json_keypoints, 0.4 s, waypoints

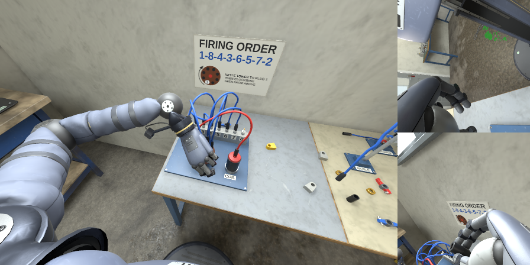R 525 -391 587, -20 85 -48, 95 29 12, 11, tips 15 34 124, 24 59 125, 6 61 125, -10 42 56, -22 42 51. L 381 53 201, 24 -46 -86, 89 46 0, 28, tips 15 -25 124, 24 -69 126, 6 -69 126, -10 -40 66, -21 -39 60. Base. Camera 125 18 638, 65 16 -74, 24 -97 0
{"right": {"points": [549.0, -493.7, 645.5, 510.4, -395.9, 585.6, 539.8, -386.9, 589.4], "thumb": [14.9, 33.7, 124.0], "index": [23.6, 58.8, 125.3], "middle": [5.7, 60.5, 124.9], "ring": [-9.8, 42.4, 56.1], "little": [-21.8, 41.7, 50.6]}, "left": {"points": [352.4, 107.6, 304.2, 402.3, 63.8, 201.3, 359.2, 41.6, 201.3], "thumb": [15.2, -25.3, 124.5], "index": [23.6, -68.9, 125.5], "middle": [6.4, -68.5, 125.5], "ring": [-10.0, -40.1, 66.1], "little": [-21.0, -38.8, 60.0]}, "base": [0.0, 0.0, 0.000]}

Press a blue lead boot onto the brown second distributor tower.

{"right": {"points": [551.3, -490.6, 645.9, 517.6, -391.4, 586.5, 536.6, -385.5, 589.0], "thumb": [17.2, 55.5, 115.6], "index": [22.1, 47.8, 121.2], "middle": [5.8, 51.3, 120.5], "ring": [-9.9, 42.6, 56.0], "little": [-21.1, 41.0, 51.2]}, "left": {"points": [353.0, 109.8, 304.0, 402.6, 65.8, 201.1, 359.8, 43.7, 201.2], "thumb": [15.7, -25.5, 124.1], "index": [23.6, -68.7, 125.5], "middle": [6.3, -68.6, 125.5], "ring": [-10.1, -40.2, 65.7], "little": [-20.9, -39.7, 59.5]}, "base": [0.0, 0.0, 0.004]}
